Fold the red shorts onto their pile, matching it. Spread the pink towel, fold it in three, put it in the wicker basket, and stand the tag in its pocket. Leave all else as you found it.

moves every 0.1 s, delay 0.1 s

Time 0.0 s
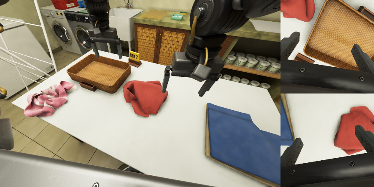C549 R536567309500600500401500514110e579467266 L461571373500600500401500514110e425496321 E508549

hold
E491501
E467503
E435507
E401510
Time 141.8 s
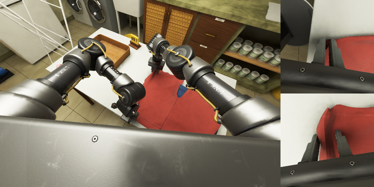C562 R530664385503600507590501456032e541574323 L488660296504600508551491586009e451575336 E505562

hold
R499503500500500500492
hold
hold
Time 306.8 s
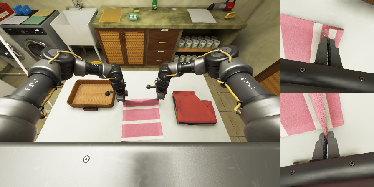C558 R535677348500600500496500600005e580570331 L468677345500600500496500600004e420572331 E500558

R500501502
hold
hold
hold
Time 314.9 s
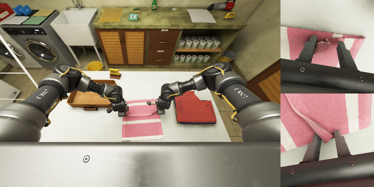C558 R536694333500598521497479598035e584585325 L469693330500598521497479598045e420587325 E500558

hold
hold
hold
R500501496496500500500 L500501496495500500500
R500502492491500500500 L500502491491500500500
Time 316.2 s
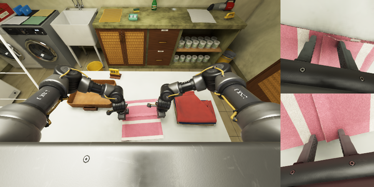C558 R536694323500600506496494600045e584586325 L469694320500600505497495600045e420588325 E500558

R500500486 L500500486e502501500
R500499485 L500498485
R501490482 L500490482
R502481479 L501482479
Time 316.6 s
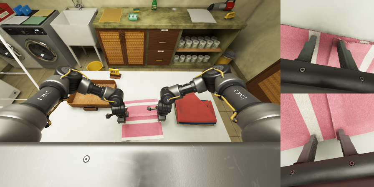C558 R536694317500600506497494600045e585587324 L469694314500600505497495600045e420589324 E500558

R501476477 L501476477
R501475476 L502475477
R501475477 L501475477
R501477479 L502477478
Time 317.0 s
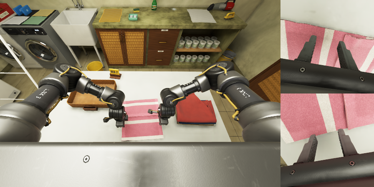C558 R537685308500600506497494600045e586584325 L470685305500600505497495600045e420587325 E500558

R500485486 L501485486
L500494494
R500499499
L500500500
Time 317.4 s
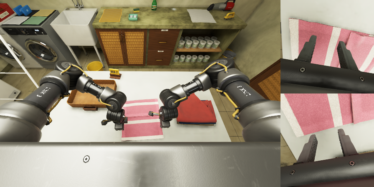C558 R537680304500600506497494600045e585581326 L470680300500600505497495600045e423584327 E500558

hold
R500503495 L501502495
R501508486e495508498 L501507486
R501512478 L502512478500499500500
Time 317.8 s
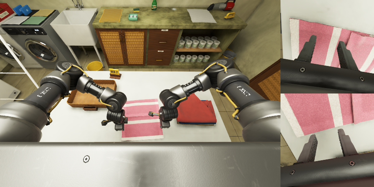C558 R537680303500600506497494600045e584582326 L470680299500600505497495600045e423585326 E500558

R502513476 L502514475e513517494
R502513476500499500500 L501514475
R502514476 L501513476
R501514475e500527487 L502513475500499500500
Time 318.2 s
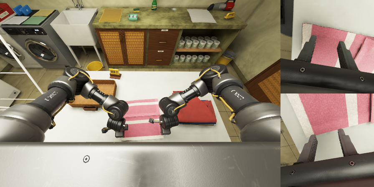C558 R537685293500600506496494600045e582588324 L471686290500600505496495600045e427591324 E500558

R501513476e503528485 L502513476
R501512480e502523487 L501513480
R501511489500499500500e501513492 L501511489
R500510496e502508494 L500510496
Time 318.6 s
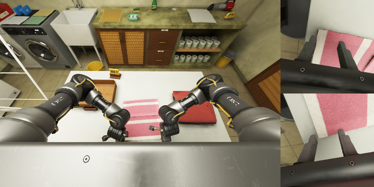C558 R538690285500600505496495600045e582597319 L471690281500600505495495600045e431599321 E500558

R500510499 L499510499
R500510500 L499510500
R500510500 L500510499e494509494
R500509499 L500509499e492511492
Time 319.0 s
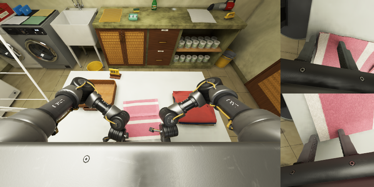C558 R538695284500600505495495600045e584600317 L471695281500600505495495600045e430602318 E500558

R500509498 L500509499e490513490
R500507499 L500507499e492510492
Le496505495
L500501500
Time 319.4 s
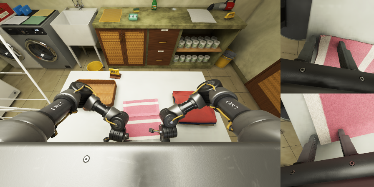C558 R538697284500600505495495600045e584602315 L471698280500600505495495600045e427606315 E500558

hold
hold
R500501500500500500495 L500501500500500500494
hold
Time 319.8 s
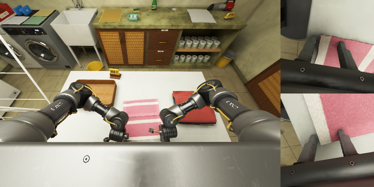C558 R538698284500600506495494600045e584603315 L471698281500600506495494600045e427606315 E500558

hold
hold
R500501499499500500494 L500501499499500500495
hold
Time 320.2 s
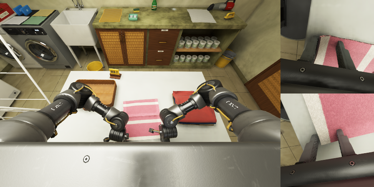C558 R538698284500600506495494600035e584603315 L471698281500600506495494600035e427606315 E500558

L500501499499500500497
hold
R500501499499500499494 L500501499499500500496
hold
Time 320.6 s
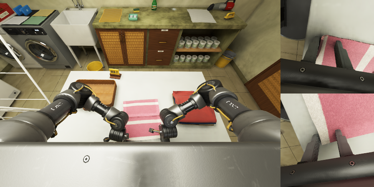C558 R538698284500600506495494600035e584603315 L471698281500600506495494600032e427606315 E500558

hold
hold
R500501499500500500494 L500501499500500500494
hold
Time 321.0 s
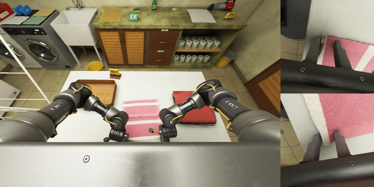C558 R538698284500600506495494600024e584603316 L471698281500600506495494600023e426606315 E500558

R501501499499500500497
hold
hold
hold
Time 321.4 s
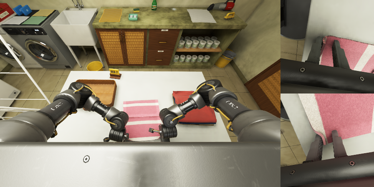C558 R538698284500600506495494600021e584603315 L471698281500600506495494600023e427606315 E500558

R500502499500500500496 L500501498499500500494
hold
hold
hold
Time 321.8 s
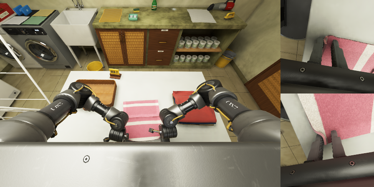C558 R538698284500600506495494600018e584603315 L471698281500600506495494600018e427606315 E500558

R500501499499500500494 L500502499499500500493
hold
hold
hold
R501502500500500500495 L500502499500500501497
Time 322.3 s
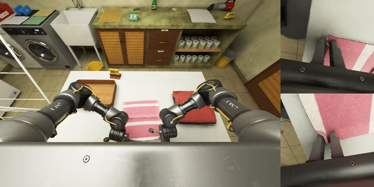C558 R538697284500600506495494600014e584603315 L471698281500600505495495600011e426606315 E500558

L500502499500500501497
R501502499499500500497 L500502499499500500497
L500502499499500500500
R500502499499500500504 L500502499499500500503
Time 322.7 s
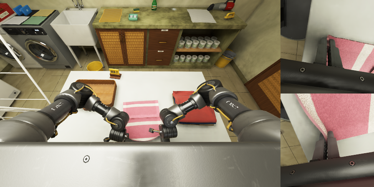C558 R538697284500600506495494600004e584602316 L471698281500600506495494600004e427606315 E500558

hold
R500502499500500500495 L500502499500500500495
hold
hold
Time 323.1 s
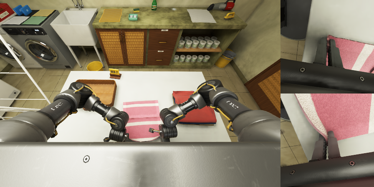C558 R538698284499600506495494600006e585602315 L471698281500600506495494600005e427606315 E500558

L500502499499500500500
hold
hold
R500496502499500499500 L500495502
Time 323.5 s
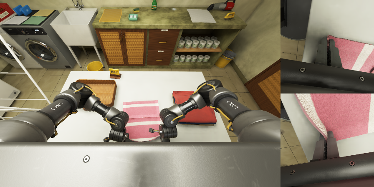C558 R538698284500600506495494600003e585603315 L471698281500600506495494600003e427606315 E500558

R500489504 L500489504499500500500
R500485507499500500500 L499485506
R500483507499500500500 L499484506499500500500
R500483506 L500484506
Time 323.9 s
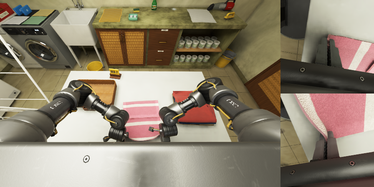C558 R538694286500600505495495600003e584600317 L471694282500600505495495600003e427604317 E500558

R499483508499501500500 L500483507499500500500
R499480513498500500500 L499480514498500500500
R499477521497500500500 L498476520497500501500
R499474525 L498474525497500501500
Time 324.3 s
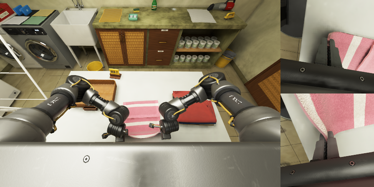C558 R537687289500600503495497600003e584594321 L471687285500600503495497600003e426598321 E500558

R499475526497500499500 L499475526497500500500
R498479527497500500500 L499479527e488472511
R498484528497500500500 L498484528498500500500
R498488529498500500500 L498488529497500500500
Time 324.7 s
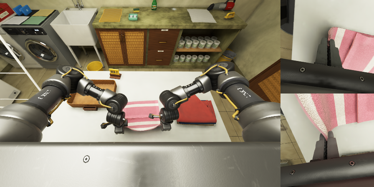C558 R537678299500600499495501600003e586583325 L470678295500600500495500600003e422587325 E500558

R499489529498500500500 L498489529497500500500
R498488530497500500500 L498488530497500500500
R498489530 L498489530
R498495529498500500500 L499496529498500500500
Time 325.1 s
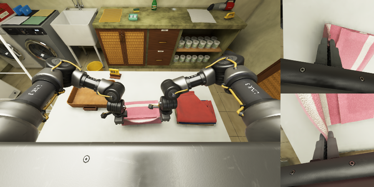C558 R536673311500600496495504600003e589576327 L470673307500600496495504600003e417580327 E500558

R499503527498500500500 L498503527497500500500
R499507527497500500500 L499506527497500500500
R499507528497500500500 L498507528498500500500
R499507528498500500500e491497503 L499507528498500500500
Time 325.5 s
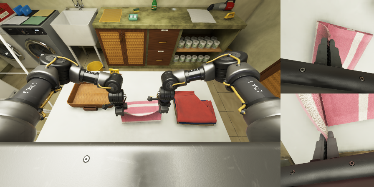C558 R536673322500600493495507600003e589574328 L469673318500600492495508600003e415577328 E500558

R499508527498500500500 L499508527498500500500
R499511524498500500500 L499511524498500500500
R499514521497500500500 L498515522498500500500
R499517520 L498517520497500500500
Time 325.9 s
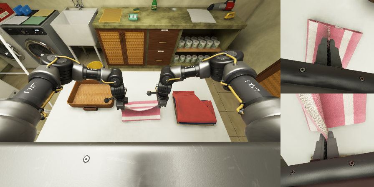C558 R535675331500599490495510599003e585574328 L469675327500599490495510599003e417577328 E500558

R499517520498500500500 L498517520497500500500e513505501
R499517520498500500500 L498517520498500500500
R499517519497500500500 L499516520498500500500
R499515515 L499515514
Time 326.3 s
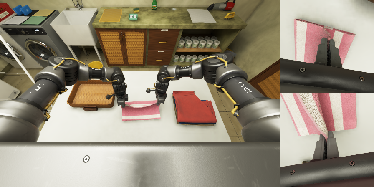C558 R535683340500599486495514599003e579577328 L468683337500599485495514599003e422580328 E500558

R499513511 L499513510499500500500
R500512507 L500512507
R499511506499501500500 L500511507499500500500
R499511507 L499511507
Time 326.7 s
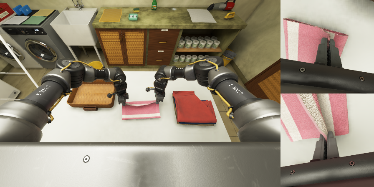C558 R534688345500599484495516599003e573581328 L468688341500599484495516599003e426583328 E500558

R500511507499500500500 L499511507
R500508504 L499508504
hold
hold
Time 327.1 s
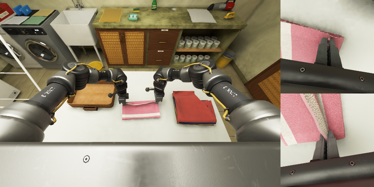C558 R534692348500598483495517598003e568584327 L468692344500599483495517598003e430585327 E500558

R500499500
hold
hold
hold
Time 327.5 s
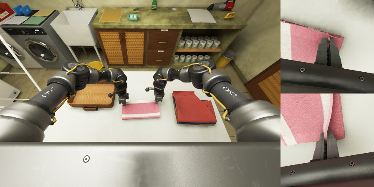C558 R534692348500599483495517598003e568584327 L468692344500599483495517598003e430586327 E500558

hold
R500500500500500500514 L500500500500500500514
hold
hold
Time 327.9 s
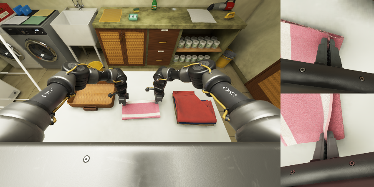C558 R534692348500599483495517598003e568584327 L468692344500599483495517598005e430586327 E500558

hold
R500500499500500500517 L501500500499500500517
hold
L500499499500500500500
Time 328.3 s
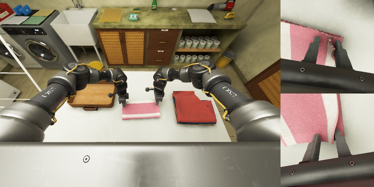C558 R534692348500599483495517598035e568584327 L468692344500598482495518598034e430586327 E500558

hold
R500499500500500500518 L500500500500500500518
hold
L500500500
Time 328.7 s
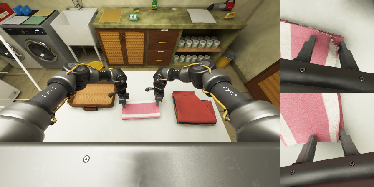C558 R534692348500599483495517598053e569584327 L468692344500598482495517598052e430586327 E500558

hold
hold
R500500500
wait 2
R500498502 L500498502
R500496505 L500496504
